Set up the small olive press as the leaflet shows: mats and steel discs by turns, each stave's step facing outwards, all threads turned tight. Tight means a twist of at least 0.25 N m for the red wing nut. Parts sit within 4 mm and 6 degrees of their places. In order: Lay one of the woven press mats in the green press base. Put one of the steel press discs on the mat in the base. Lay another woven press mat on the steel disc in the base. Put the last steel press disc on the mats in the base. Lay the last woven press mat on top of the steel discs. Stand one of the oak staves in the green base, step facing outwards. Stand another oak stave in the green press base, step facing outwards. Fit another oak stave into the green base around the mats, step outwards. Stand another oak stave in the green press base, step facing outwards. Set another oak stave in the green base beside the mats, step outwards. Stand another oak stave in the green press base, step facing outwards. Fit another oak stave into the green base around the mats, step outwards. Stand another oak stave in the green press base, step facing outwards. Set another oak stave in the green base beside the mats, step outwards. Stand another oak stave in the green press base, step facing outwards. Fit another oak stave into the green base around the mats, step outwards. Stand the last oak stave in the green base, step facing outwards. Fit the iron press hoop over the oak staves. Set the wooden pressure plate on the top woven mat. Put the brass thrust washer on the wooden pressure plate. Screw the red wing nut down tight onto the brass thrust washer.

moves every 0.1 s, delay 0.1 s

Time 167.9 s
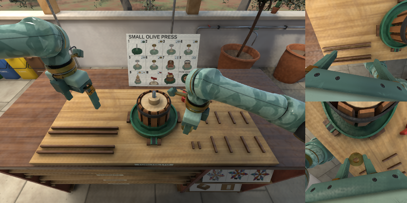C548 R533609317500600500539500592040e600568294 L440587329499600501594501466110e385524283 E500548

R467454525
R465459528501500501500
R464468530e458479516
R466479529
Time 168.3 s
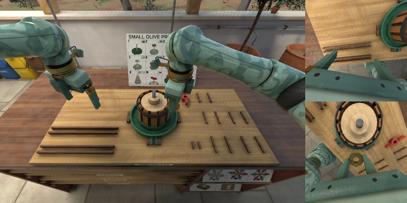C548 R518590329500600500539500592040e585552306 L440587329499600501594501466110e385524283 E500548

R469487526
R476494521
R483498515
R490502508
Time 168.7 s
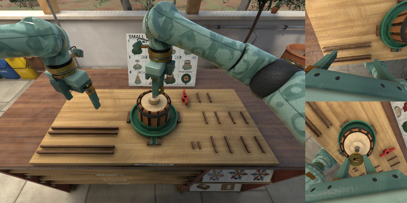C548 R505583340500600500539501592040e569547309 L440587329500600501594501466110e385524283 E500548

R496505504
hold
R500503500
hold
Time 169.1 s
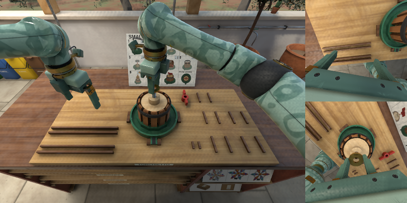C548 R503584342499600500539500592040e565548309 L440587329500600501594501466110e385524283 E500548

hold
hold
R501503499
R502507499500499500500
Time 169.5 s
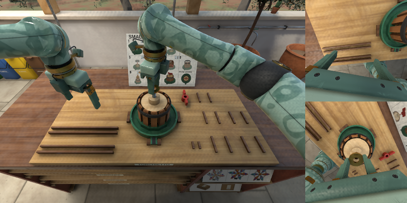C548 R502585342499600500539500592040e565549309 L440587329500600501594501466110e385524283 E500548

R501510499
R500511500
R500514499
R501516499e499516497
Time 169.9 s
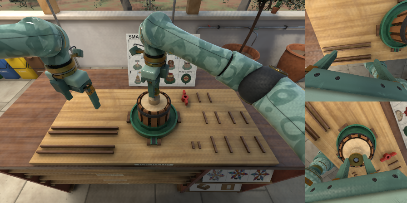C548 R503590342499600500538500593040e566552309 L440587329500600501594501466110e385524283 E500548

R501513499
R501508500500500500522
hold
R500501499
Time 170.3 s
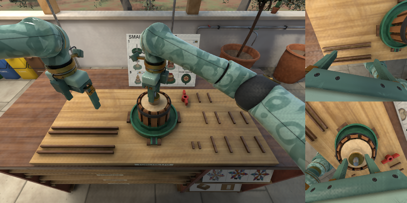C548 R503595342499600500538500593062e566557308 L440587329500600501594501466110e385524283 E500548

R500500499
hold
hold
R500492499
R502486500
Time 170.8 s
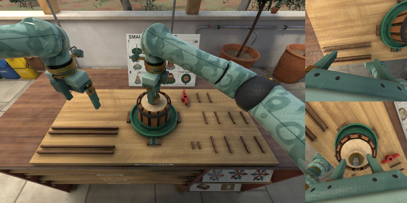C548 R503595342499600500538500593062e566557308 L440587329500600501594501466110e385524283 E500548

R510487502500498500500
R520493505500493500500
R529496508500482500500
R533499510500471500500
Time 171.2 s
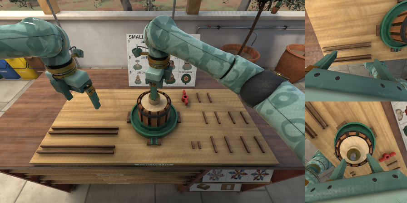C548 R507591343499600500534500594062e569554309 L440587329500600501594501466110e385524283 E500548

R532502511501466500500
R530505512501464499500
R527509513500463499500e512509496
R524513515500463499497e509509496
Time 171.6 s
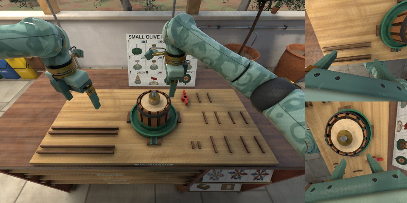C548 R520591348499600501488499599062e576559307 L440587329500600501594501466110e385524283 E500548

R521516516500464500497e503514495
R519518517500463500500e500514495
R517520517501463500500e496515496
R515521517501463500500
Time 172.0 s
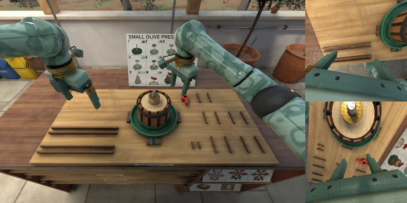C548 R529598355499600499439500579059e578563305 L440587329500600501594501466110e385524283 E500548

R515521517501464500500
R516522517501463499500
R516522518501464499500
R517522518501466500500
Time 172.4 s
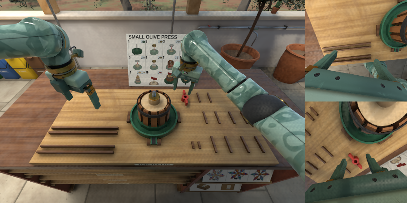C548 R536607362499600499407500537059e574570303 L440587329500600501594501466110e385524283 E500548

R516521518501475500500
R516520516501486500500
R511515513501494500500
R508510509
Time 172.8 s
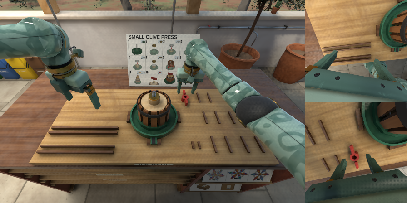C548 R543616370499600499400499501059e571570304 L440587329500600501594501466110e385524283 E500548

R503505505
R501502502
hold
hold
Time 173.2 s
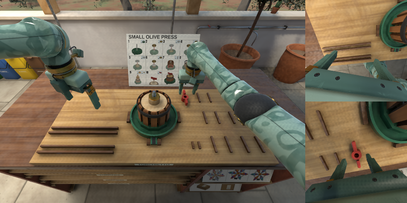C548 R545619372499600499400499499059e569569304 L440587329500600501594501466110e385524283 E500548

R499507500
R498515500501501500500
R498521500
R500521500
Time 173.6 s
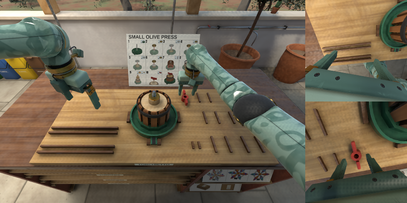C548 R545623373500600500400500500059e569570304 L440587329500600501594501466110e385524283 E500548

R500518500
R500514500
R500509500
R500504499500500500460
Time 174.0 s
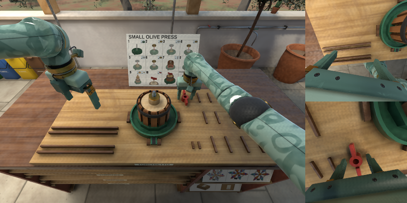C548 R545630373499600500400499500059e567571303 L440587329500600501594501466110e385524283 E500548

R500501499500500500460
R500500499500500500460
R500499500500500500490
R500499500500500500490
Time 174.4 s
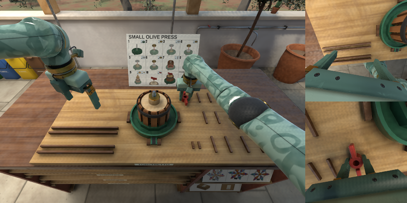C548 R545632373499600500400499500035e566572303 L440587329500600501594501466110e385524283 E500548

R499494499500500500490
R498487498
R492478494
R485470488500501500500
R477461482500503500500
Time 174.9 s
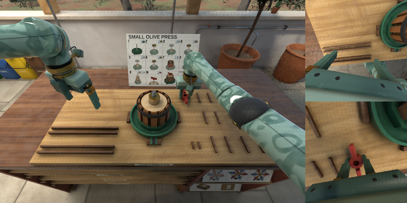C548 R543627372499600500400499500035e568572303 L440587329500600501594501466110e385524282 E500548

R473453479500505500500
R471450478500505500500
R470449478500505500500e504479509
R470450477499505500500e509464513
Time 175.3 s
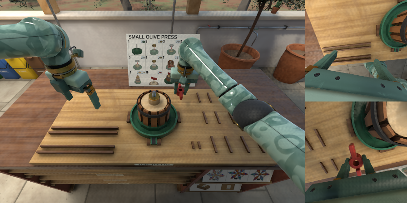C548 R533609364499600501400499506035e570572303 L440587329500600501594501466110e385524283 E500548

R469451475499506501500e507460513
R465457473499506501500e499464510
R461465472499505500500
R462475474499503500500
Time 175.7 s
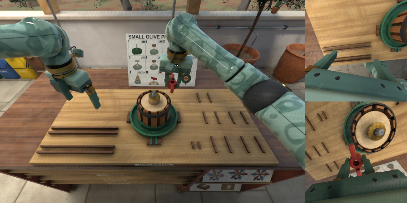C548 R519590354499600502401499514035e572558307 L440587329500600501594501466110e385524283 E500548

R466483477499502501500
R474489482
R481493487
R489498492
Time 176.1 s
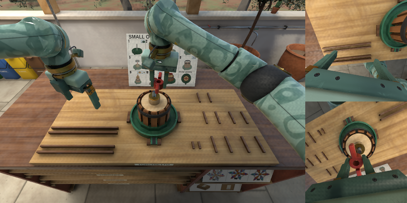C548 R506583344499600501401499517035e566550309 L440587329500600501594501466110e385524283 E500548

R495503496
R499503499
R500501499
hold
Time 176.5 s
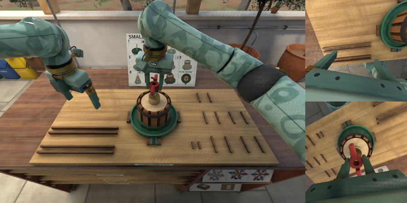C548 R503584342499600500401499517035e564551309 L440587329500600501594501466110e385524283 E500548

hold
R500499500
hold
hold
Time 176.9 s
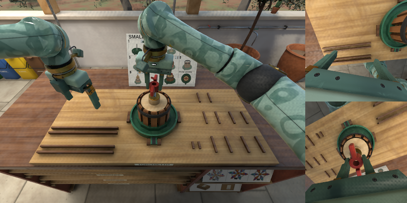C548 R503584342499600500401499517035e564551309 L440587329500600501594501466110e385524283 E500548

R500500500500500499500
R500502500
R500503500
R501503500
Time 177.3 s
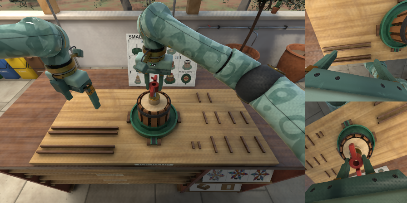C548 R503585342500600500401500517035e564551309 L440587329500600501594501466110e385524283 E500548

R501503500
R500503499
R500504499
R500504499500500499500
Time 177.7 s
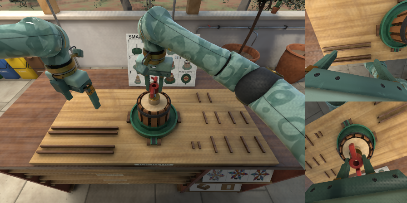C548 R503586343500600500401500517035e564553309 L440587329500600501594501466110e385524283 E500548

R500503500
R500503500
R500504500
R500503500
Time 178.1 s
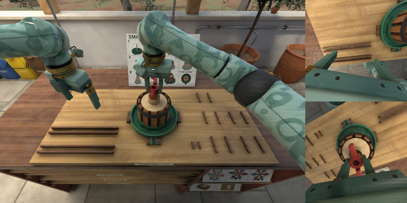C548 R503588343501600500401501517035e564554309 L440587329500600501594501466110e385524283 E500548

R500499500
hold
hold
hold
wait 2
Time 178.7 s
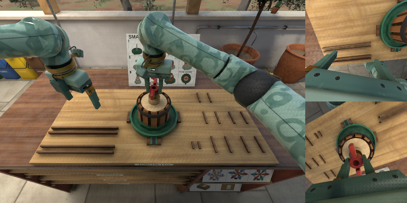C548 R503589343500600500401500517035e564554309 L440587329500600501594501466110e385524283 E500548

R500499500500524500500
R500500500500547500500
R500500500500557500500
R500500500500557500500e505486501
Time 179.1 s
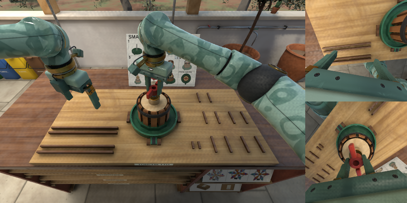C548 R503589343500600500418500557035e565551309 L440587329500600501594501466110e385524283 E500548

R500500500500557500500
R500500500501557500500
R500500500501557500500
R499500500501557500500
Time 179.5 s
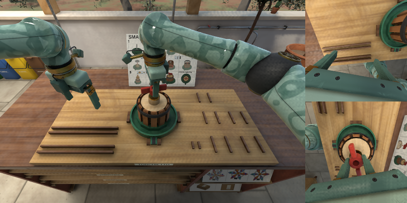C548 R503589342500600500477500597035e567544310 L440587329500600501594501466110e385524283 E500548

R499500500501557500500
R499500500501557500500
R499499500501557500500
R499499500500553500500
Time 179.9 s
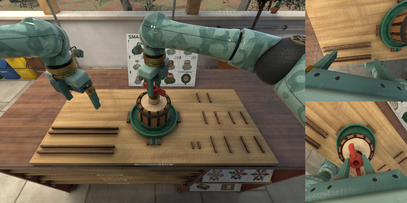C548 R503589342500600500565500576035e568537310 L440587329500600501594501466110e385524283 E500548

R499497500500534500500
R499494500500513500500
hold
hold
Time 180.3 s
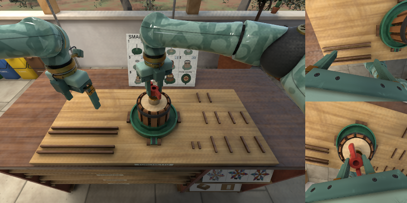C548 R503589342500600500590500543035e568532309 L440587329500600501594501466110e385524283 E500548

hold
R500498499500500500500
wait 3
R500499499500500500540
R500499499500500500540
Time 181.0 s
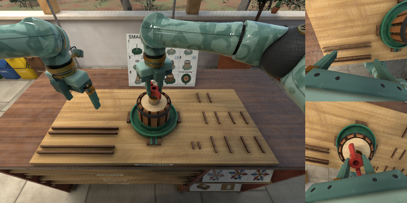C548 R503589342500600500590500543036e568532309 L440587329500600501594501466110e385524283 E500548

R500499499500499500540
R500500499500499500535
hold
hold
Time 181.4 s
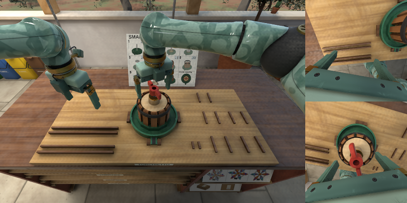C548 R503589342500600500590500544110e568532309 L440587329500600501594501466110e385524283 E500548

R501498504
R501494514
R503492524
R510495529
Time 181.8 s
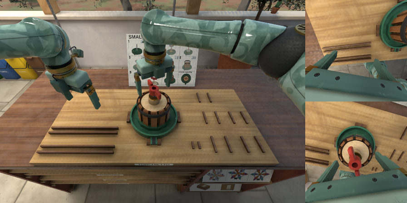C548 R503588346500600500590500544110e567532309 L440587329500600501594501466110e385524283 E500548

R518499529
R525500526
R530499520
R534500509
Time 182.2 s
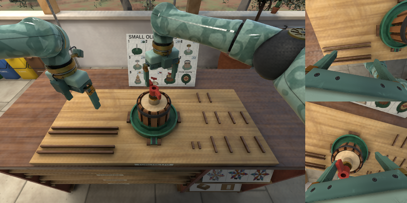C548 R511587357500600499590500544110e565533310 L440587329500600501594501466110e385524283 E500548

R536500496
R532500483
R523500473
R510500465
